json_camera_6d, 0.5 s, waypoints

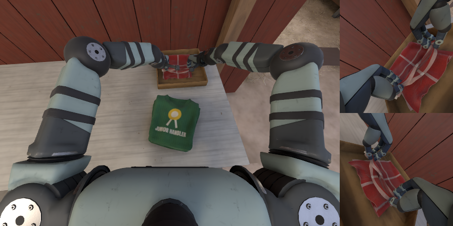R 114 -252 735, -10 39 92, -37 -87 33, 0, tips 14 36 103, 17 48 105, 3 46 104, -11 42 102. L -18 -251 733, 9 36 93, -8 93 -35, 0, tips 13 -36 102, 17 -48 105, 4 -48 104, -10 -44 102. Base. Head 0 64. Camera 1399, 0 -44 -90
{"right": {"position": [0.114, -0.252, 0.735], "rotation": [-0.924, 0.305, -0.232, -0.369, -0.870, 0.326], "gripper": 0.000, "thumb": [0.014, 0.036, 0.103], "index": [0.017, 0.048, 0.105], "middle": [0.003, 0.046, 0.104], "ring": [-0.011, 0.042, 0.102]}, "left": {"position": [-0.018, -0.251, 0.733], "rotation": [0.993, 0.037, -0.115, -0.076, 0.934, -0.350], "gripper": 0.000, "thumb": [0.013, -0.036, 0.102], "index": [0.017, -0.048, 0.105], "middle": [0.004, -0.048, 0.104], "ring": [-0.010, -0.044, 0.102]}, "base": [0.000, 0.000, 0.000], "head": [0.001, 1.115]}

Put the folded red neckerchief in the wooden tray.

{"right": {"position": [0.114, -0.245, 0.739], "rotation": [-0.923, 0.306, -0.233, -0.371, -0.869, 0.328], "gripper": 0.000, "thumb": [0.014, 0.047, 0.098], "index": [0.017, 0.039, 0.102], "middle": [0.004, 0.043, 0.103], "ring": [-0.011, 0.043, 0.102]}, "left": {"position": [-0.018, -0.245, 0.736], "rotation": [0.993, 0.037, -0.114, -0.075, 0.933, -0.352], "gripper": 0.000, "thumb": [0.014, -0.046, 0.098], "index": [0.017, -0.041, 0.102], "middle": [0.004, -0.046, 0.103], "ring": [-0.010, -0.044, 0.102]}, "base": [0.000, 0.000, 0.000], "head": [0.001, 1.114]}
